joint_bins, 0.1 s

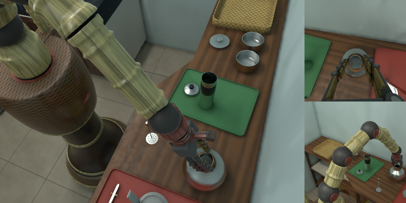R joints 16 36 24 82 33 18 127, 758 -157 160, 41 6 -91, 14 -99 0, 55. Torso joints 350. Base. Camera 766 -427 930, -27 47 -84, 94 31 -13

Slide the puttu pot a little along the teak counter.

128 128 128 128 128 128 128 77 128 128 128 128
